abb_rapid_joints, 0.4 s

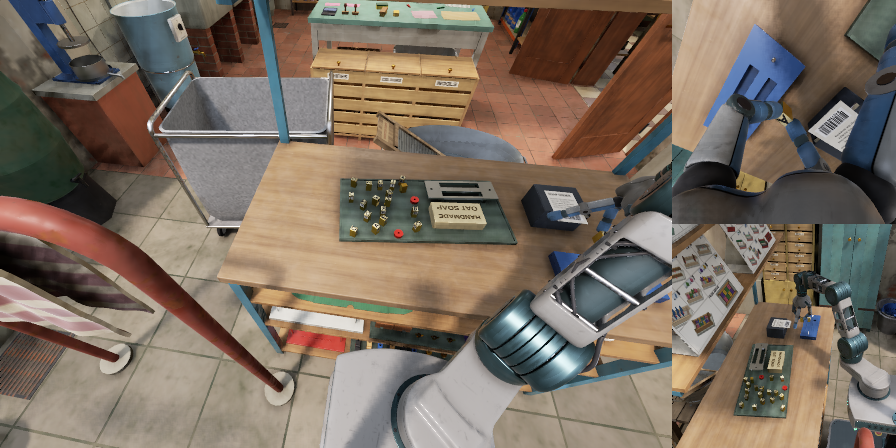R joints 43 1 22 83 -1 75 -34, 485 -401 125, 0 1 -100, 99 -15 0, 14, tips 0 -16 157, 126 0 136, 0 17 158, -126 0 136. Torso joints 546. Base. Camera 14 174 651, 60 9 -79, 15 -99 0
MoveAbsJ [42.5,1.5,22.4,82.9,-1.3,74.9,-34.4], vmax, fine, tool0;
g_MoveTo 13.5;
Set_thumb [0.0,-16.0,156.9];
Set_index [126.1,0.0,135.9];
Set_middle [0.0,16.6,157.7];
Set_ring [-126.1,0.0,135.9];
Set_torso [546.5];
Set_base [0.0,0.0,0.0];

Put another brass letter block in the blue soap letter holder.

MoveAbsJ [49.1,1.9,32.1,71.6,-0.1,76.1,-50.6], vmax, fine, tool0;
g_MoveTo 0.0;
Set_thumb [0.0,-11.0,154.9];
Set_index [126.0,0.0,136.1];
Set_middle [0.0,8.6,154.1];
Set_ring [-126.0,0.0,136.0];
